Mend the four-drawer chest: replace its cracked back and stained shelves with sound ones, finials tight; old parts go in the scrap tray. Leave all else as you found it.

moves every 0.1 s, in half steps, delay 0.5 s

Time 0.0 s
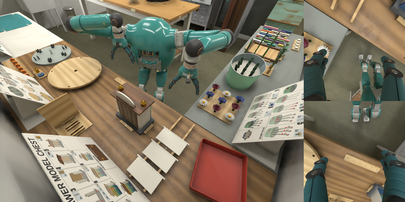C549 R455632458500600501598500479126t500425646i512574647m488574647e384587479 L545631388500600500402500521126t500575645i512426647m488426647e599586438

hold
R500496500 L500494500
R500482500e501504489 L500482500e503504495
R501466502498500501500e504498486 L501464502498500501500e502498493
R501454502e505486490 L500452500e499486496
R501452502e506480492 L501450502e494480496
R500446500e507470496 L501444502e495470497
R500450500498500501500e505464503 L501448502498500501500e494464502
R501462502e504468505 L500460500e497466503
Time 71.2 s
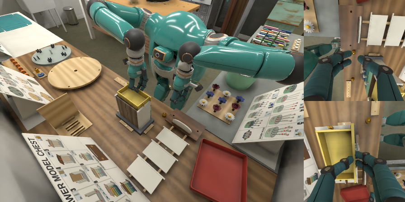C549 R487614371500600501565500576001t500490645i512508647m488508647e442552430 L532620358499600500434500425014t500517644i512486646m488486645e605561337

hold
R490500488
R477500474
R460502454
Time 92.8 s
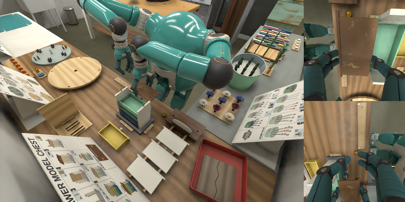C549 R467620411501600501564499577017t500482646i512517647m488516647e419552467 L494626386502600502434503425074t500548646i512456646m488457646e551565337

R513500489 L513500489
R528502476 L532500475
R549504457 L556502457
R564506444 L573504445
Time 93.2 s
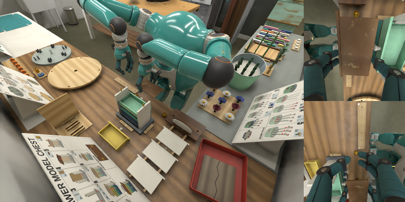C549 R467620411501600501564499577017t500482646i512517647m488516647e418552467 L497626389502600502435503424074t500548646i512456646m488457646e551565337

R575508434 L582504434
R577508431 L582506430499500498500e619498491
R567508422 L581510424e620498502
R549510415 L574512422e614502510
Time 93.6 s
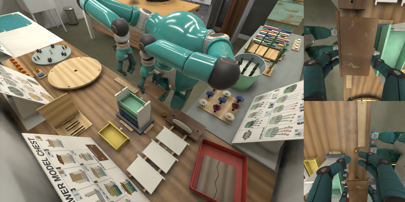C549 R474621404501600501564499577017t500482646i512517647m488516647e421551459 L505626382502600503435503424074t500548645i512456646m488457646e559565334

R518514412 L570516417e609502518
R490512417 L564518412e596500524
R482510437 L564522410e589498528
R485508459 L562522413
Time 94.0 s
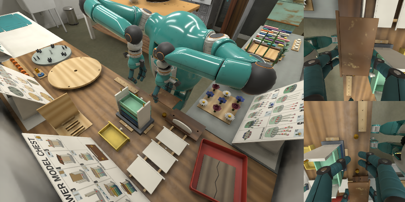C549 R488622391500600501564499577017t500482646i512517647m488516647e433552440 L520627369502600503435503424074t500548645i512456646m488457646e585566332

R491504480 L562520413497500499500
L562520411
L560522412497498499500
L560524412500494500500
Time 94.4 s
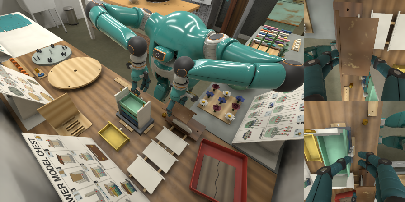C549 R488625373501600502564498577017t500482646i512517647m488516647e440557430 L536632348502600503435504424074t500548645i512456646m488457646e607566336

L557524410500490500500
L555524409499486498500
L552526408497484499500
L549528409498480501500
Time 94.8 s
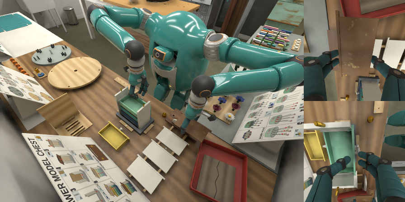C549 R487626371501600501563499577017t500482646i512517647m488516647e441557429 L547636331503600502435503424074t500548645i512456646m488457646e619566342

L546526414498480501500
L541524420500480500500
L533518439499486498500
L521512460497490499500e489502493
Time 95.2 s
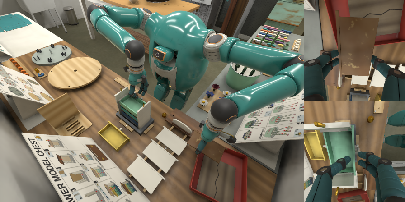C549 R487626371501600501564499577017t500482646i512517647m488516647e441557429 L560642308503600503444504417074t500548645i512456646m488457646e622567344

L511506482
L503500495
hold
hold
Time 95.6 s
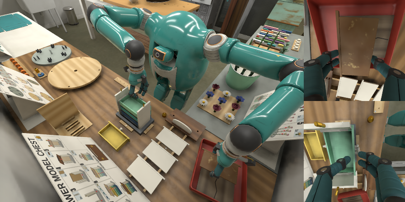C549 R487626371500600501563499577017t500482646i512517647m488516647e441557429 L568647293503600504455504411074t500548645i512456646m488457646e620570342

R502514499498502501500 L498518501
R502528499 L497536499
R500532500 L499546498
R500528500 L499546498
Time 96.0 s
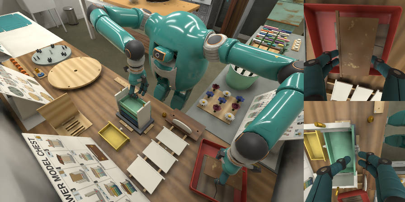C549 R487625371500600501563499577017t500482646i512517647m488516647e441557429 L569647292502600503456503410074t500548645i512456646m488457646e619570341

R500516500 L502540499
L500530500
Ri500499500 L500516500
hold
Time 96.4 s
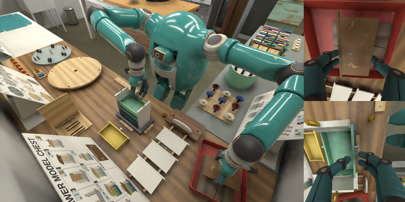C549 R488631371500600500564500577017t500482646i512517647m488516647e440560428 L569655291503600503456504410074t500548645i512456646m488457646e618572340

L501504502500498500500
hold
hold
Rt500505500i500496500m500495500 Lt500491500i500507500m500508500
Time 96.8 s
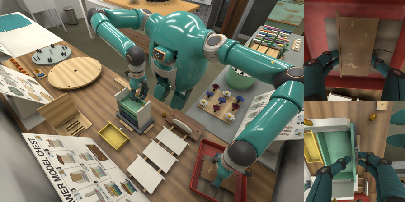C549 R488632371500600500564500577017t500482646i512517647m488516647e440561428 L569660291502600502456503410074t500547645i512456646m488456646e617574339

Ri500495500 Lt500497500i500502500m500503500
Rt500506500i500495500m500494500 Lt500501500i500499500m500499500
Rt500506500i500495500m500494500 Lt500502500i500498500m500498500
Rt500506500i500495500m500494500 Lt500504500i500497500m500497500
Rt500503500i500495500m500494500 Lt500505500i500496500m500496500
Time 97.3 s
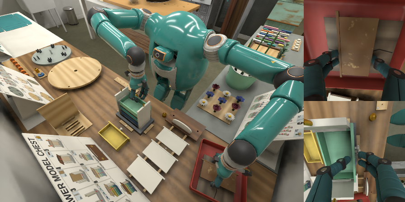C549 R488632371500600500564500577015t500483646i512516647m488516647e440561428 L569660291502600502457502410074t500548645i512456646m488456646e617574340

Rt500504498i500497499m500496498 Lt500509500i500492500m500492500
Rt500510495i500493497m500492496 Lt500509500
Rt500516492i500490495m500488494 Lt500508500
Rt500517491i500488494m500487494 Lt500506500
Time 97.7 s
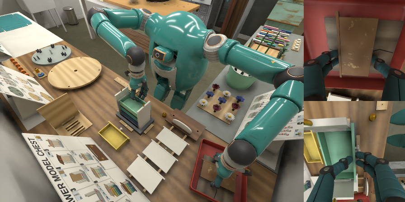C549 R488632371500600500564500577004t500489646i512511647m488510647e440561428 L569660292502600502457502410078t500549645i512454647m488454646e618574340

Rt500517491m500487494
Rt500517492
Lt500501500
hold
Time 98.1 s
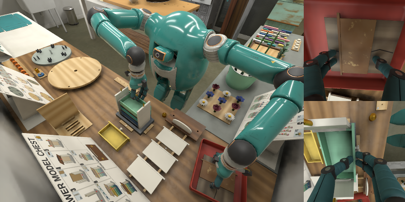C549 R488632371500600500564500577002t500490646i512509647m488509647e440561428 L569660292502600502457502410092t500556645i512447647m488447647e618574340

L500500500t500499500
L500486500
L500466500t500498500
L495438504t500496500
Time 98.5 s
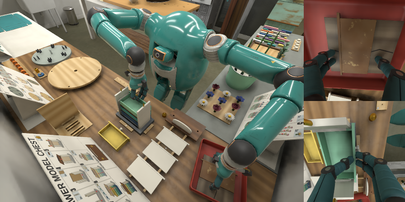C549 R488632371500600500564500577001t500491645i512509646m488508647e440561428 L569660292502600502457502410097t500560645i512446647m488446647e618574340

R501500502 L485420511500502500500
R504500507 L464426531500506500500
R510500512 L442440548500508500500
R517498520 L430454556500508500500
R524498530 L423458560500510500500
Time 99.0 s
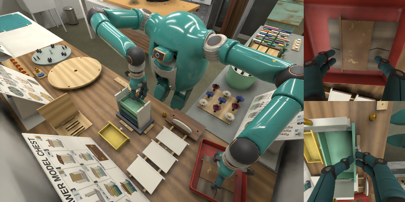C549 R488632371500600500564500577001t500491646i512509646m488508647e440561428 L568651292502600502457503410094t500557645i512446647m488446647e619572341

R531500538 L423460562501510502500e473490488
R536500541e506484504 L425460562501510502500e470488484
R537500543 L425460562501510502500e461494483
R536500541 L423460562501510502500e454496481
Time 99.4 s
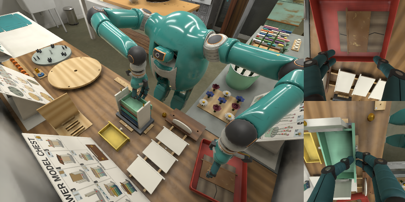C549 R490632374500600500564500577001t500491646i512509646m488508647e440560428 L557639301502600501452502412093t500556645i512446647m488446647e618568341

R527502533 L423464562503508501500e445494480
R520498523 L423458562501508502500
R511502513 L424462564500510500500
L425460560500510500500
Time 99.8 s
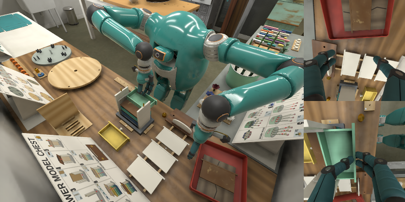C549 R497632382500600500564500577001t500491646i512509646m488508647e441557429 L541630314501600500446501416093t500556645i512446647m488446647e612566338

L428462557501510502500
L437468552501508502500
L452476541501506502500
L468482525
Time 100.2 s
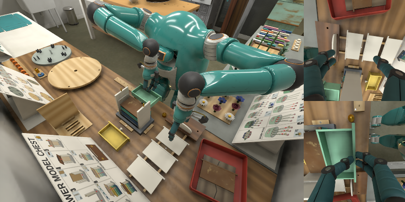C549 R502632388500600500564500577001t500491646i512509646m488508647e441556429 L523620330501600500439501421093t500556645i512446647m488446647e600565334

L485492511500502500500
hold
hold
hold
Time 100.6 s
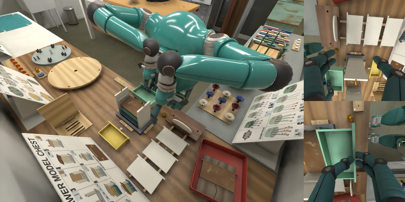C549 R501632388500600500564500577001t500491646i512509646m488508647e441556429 L512614339500600500435500424093t500556645i512446647m488446647e586563332

R511502513
R519508526499498498500
R522526529499496498500
R518548524
R513572515 L500500500
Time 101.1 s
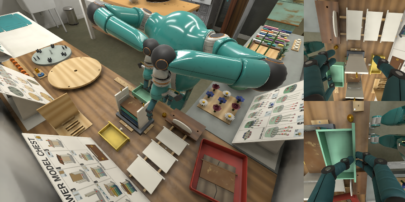C549 R502632388500600500564500577001t500491646i512509646m488508647e441556429 L510613340500600500435500424093t500556645i512446647m488446647e584563332

R506586504
R500578500
R498560501
R500542500
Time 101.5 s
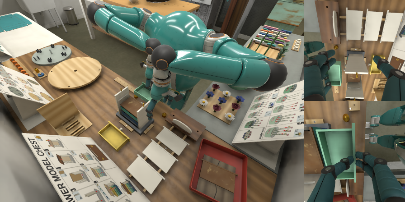C549 R505636392501600500563500578001t500491646i512509646m488508647e442558428 L510613341500600500435500424093t500556645i512446647m488446647e584563332

R500530500
R499514498
hold
hold
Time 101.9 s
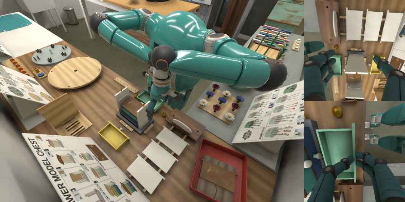C549 R506652394501600500563499578000t500491646i512509646m488508647e443568424 L510613340500600500435500424093t500556645i512446647m488446647e584563332

Rt500508496i500494497m500493497 L488500510
Rt500501500i500499500m500499500 L473500521
Rt500498500i500501500m500501500 L455502535
R500498500t500497500i500503500m500503500 L440502549e435496502
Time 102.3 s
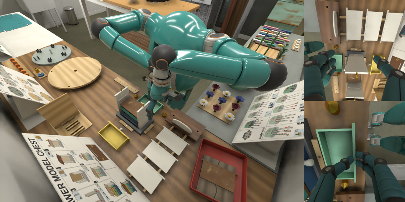C549 R506657394501600500563499578000t500491646i512509646m488508647e443570423 L510613340500600500435500424093t500556645i512446647m488446647e584563332

R500486500t500497500i500504500m500504500e501484502 L430502556e423492508
R500468500t500493500i500507500m500507500 L425500562
R499444503i500504500 L424500564
R493428504t500496500 L425506562
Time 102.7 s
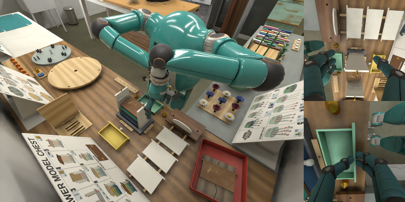C549 R506657394501600500563499578003t500490646i512510647m488509647e443570423 L506613344500600500435500424093t500556645i512446647m488446647e578563332

R473426515m500501500 L433526553
R452436526m500500499 L446548542
R431452535 L470568524
R420466540 L490574509
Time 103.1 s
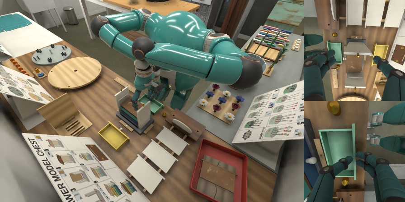C549 R506653394501600500563499578013t500485646i512515647m488514647e443565425 L491614356500600500435500424093t500556645i512446647m488446647e560562335

R417474543 L500560500
R419474543e446484589 L500538500
R423474541e455484588 L500518500
R431478539e465488581 L500506500
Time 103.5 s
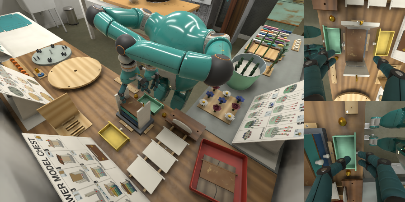C549 R499638398501600499563500578017t500482646i512516647m488516647e434557436 L478621367500600500435500424093t500556645i512446647m488446647e547566338

R450486527
R468490517
R483496507
hold
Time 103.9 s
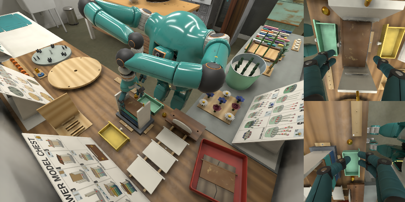C549 R481632407501600500563499578017t500482646i512516647m488516646e422554455 L478632367500600500435500424093t500556645i512446647m488446647e547571337

hold
hold
L500514500502500499500
L500530500505500496500
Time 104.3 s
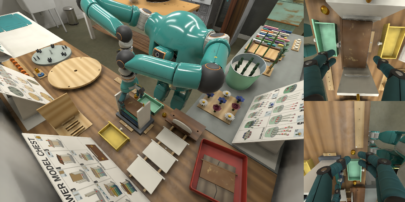C549 R471629412501600500563499578017t500482646i512516647m488517646e419553464 L478633367500600500435500424093t500556645i512446647m488446647e547571337

L500536500
L500530500
L501518502
hold
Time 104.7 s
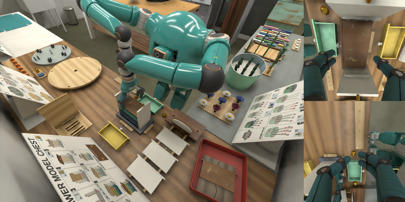C549 R471629412501600500563499578017t500482646i512516647m488517646e419553464 L478634367501600501435501424093t500556645i512446647m488446647e547572337

L500500500
hold
Lt500496500i500504500m500504500
Li500505500m500505500
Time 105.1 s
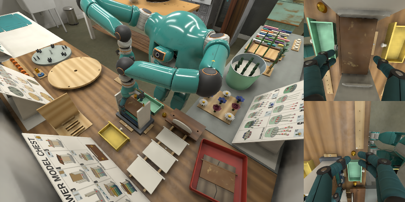C549 R471629412501600500563499578017t500482646i512516647m488517646e419553464 L478640367502600503435503424093t500556645i512446647m488446647e546575337

Lt500496500i500505500m500505500
Lt500497500i500505500m500505500
Li500505500m500505500
Lt500498500i500505500m500505500
Lt500497500i500505500m500505500
Lt500496500i500505500m500505500
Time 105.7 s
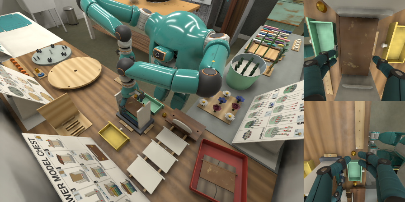C549 R471629412501600500563499578017t500482646i512516647m488517646e419553464 L478640367502600502435503424085t500552645i512450647m488450646e546575337

Lt500501500i500501500m500501500
Lt500496500i500503500m500503500
Lt500491500i500506500m500506500
Lt500487500i500509500m500509500
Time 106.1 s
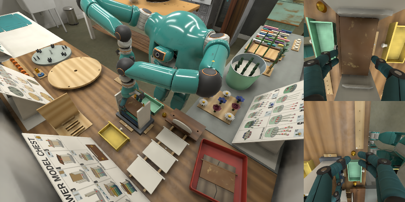C549 R471629412501600500563499578017t500482646i512516647m488517646e419553464 L478640367502600502435503424078t500550645i512455647m488455646e546575337

L500498500t500489500
L503488501t500488499i500511499m500511499
L504478505
L514478519
L527486533i500510499
L541492550
L551496561e513486496
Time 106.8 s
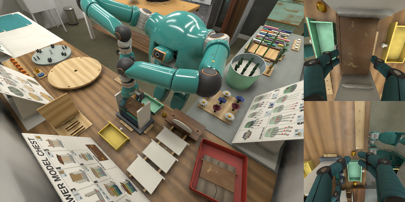C549 R471629412501600500563499578017t500482646i512516647m488517646e419553464 L478639367502600502435503424074t500548645i512457647m488457647e546575337

L555498566e511486496
L552500563e506490498
L539500550
L527500533
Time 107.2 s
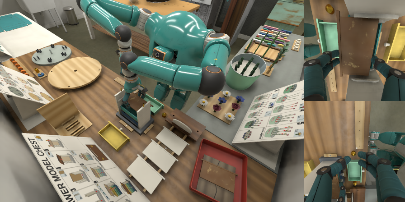C549 R471629412501600500563499578017t500482646i512516647m488517646e419553464 L485635376501600502435503424074t500548645i512457646m488457646e549573336

L514498517
hold
hold
hold
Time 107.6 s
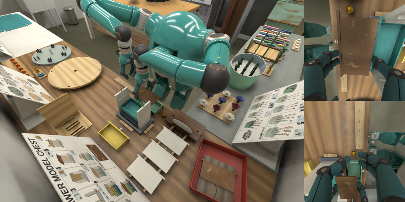C549 R471629412501600500563499578017t500482646i512516647m488517646e419554464 L495635388501600502435503424074t500548645i512457646m488457646e550570336

R511502488 L513502489
R525504473 L531502478
R542506455 L554502460
R556508440 L573502445
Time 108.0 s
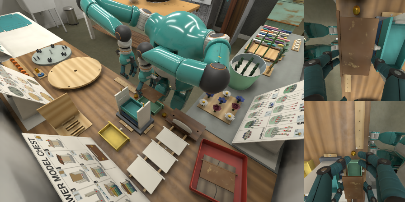C549 R471629412501600500563499578017t500482646i512516647m488517646e419554464 L496635389502600502435503424074t500548645i512457646m488457646e550570336

R564510429e550502413 L582502436498500501500
R564510425 L583502431
R554512418 L581502424499500498500
R537514411 L576504421
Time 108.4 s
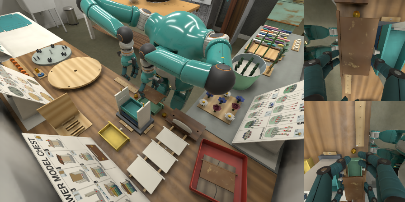C549 R476630407501600500563499578017t500482646i512516647m488517646e422554456 L503635384502600502435503424074t500548645i512457646m488457646e558570333

R509514411 L570504417e611488519
R487512420 L567502414e599486527
R481510439 L566502410e592486532
R488506462 L562502413
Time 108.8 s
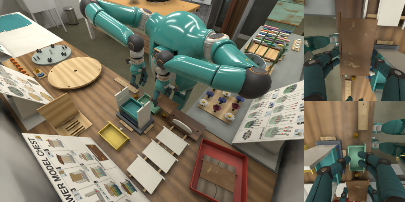C549 R490632388501600501563499578017t500482646i512516647m488517646e433556438 L522636367502600502435503424074t500548645i512457646m488457646e584569331

R494504481 L564504412
L564502410
L563506408497496499500
L559510410497494499500
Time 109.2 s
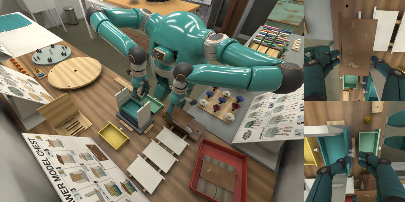C549 R488635374501600501563499578017t500482646i512516647m488517646e439561429 L534636351502600502435503424074t500548645i512457646m488457646e607567336

L557514408499490498500
L554518407500486500500
L552522408498482501500
L550524408497480499500
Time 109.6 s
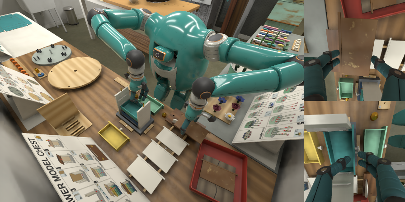C549 R488635371501600500563499578017t500482646i512516647m488517646e440561428 L548637331502600502436503423074t500548645i512457646m488457646e619565343

L548526413497480499500
L542524421500482500500
L531518440500486500500e486506490
L519510462498490501500
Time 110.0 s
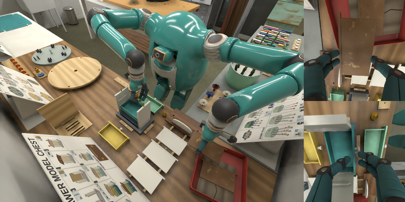C549 R488635371501600500563499578017t500482646i512516647m488517646e440561428 L561642308501600502445503416074t500548645i512457646m488457646e623566345

L507504481
L503502495
L500500500
hold
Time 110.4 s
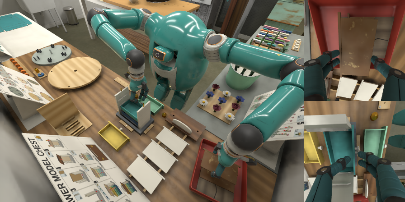C549 R488635371501600500563499578017t500482646i512516647m488517646e440561428 L568646294501600503455504411074t500548645i512457646m488457646e620569342

R500502500 L500502500499500498500
R500514500500502500500 L500516500497498497500
R501528497501502502500 L499530498496498495500
R501532497501502502500 L501540497496500493500
R500528500 L501544497496500493500
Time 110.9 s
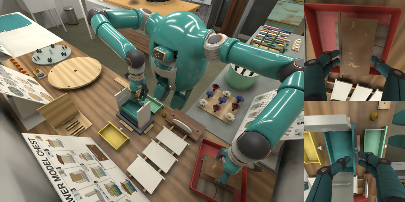C549 R488635371501600500563499578017t500482646i512516647m488517646e440561428 L569647292501600502457502410074t500548645i512457646m488457646e620569342

R498516501 L500538500
L500528500499500498500
L500514500
L500504500
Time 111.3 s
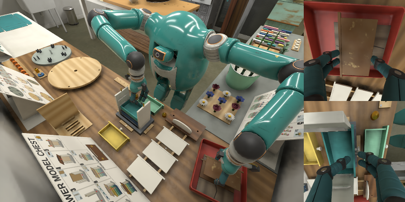C549 R488639371500600500564500577017t500482646i512516647m488517646e441564427 L569651292504600500458502409074t500548645i512457646m488457646e619571341

Ri500501500
L500500500
Rt500506499i500496500m500496500 Lt500490500i500507500m500507500
Ri500495500 Lt500497500i500502500m500502500
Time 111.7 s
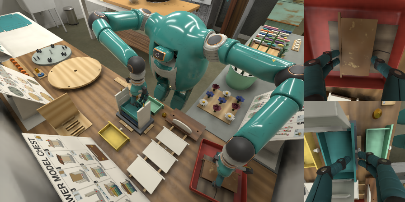C549 R488642371500600500564500577017t500482646i512516647m488517646e441565427 L570659291507600499458502409074t500548645i512457646m488457646e617573340

Rt500506499m500496500 Lt500501500i500499500m500499500
Rt500505500i500495500m500496500 Lt500502500i500498500m500498500
Rt500504500i500495500m500496500 Lt500503500i500497500m500497500
Rt500504500i500495500m500496500 Lt500504500i500496500m500496500
Rt500499500i500500499m500495500 Lt500506500i500491500m500491500
